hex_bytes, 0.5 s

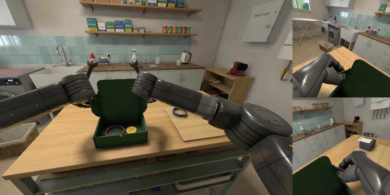R -14 245 509, -44 69 57, 78 -2 63, 0, tips 15 40 124, 21 53 125, 4 53 125, -12 53 122, -28 52 109. L -241 243 467, 22 69 69, 95 2 -32, 0, tips 15 -39 124, 21 -52 126, 4 -53 125, -12 -52 122, -28 -51 109. Base. Head -4 16. Camera 429, 1 45 89, 100 -1 0

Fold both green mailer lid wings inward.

68468677B5A9AED87FFFF8087EF7FD8008008008087EE7FA80080080080080080068E974776A4CAFC77DFFF7F08087FC800800800800800800800800800800800800800800800800800
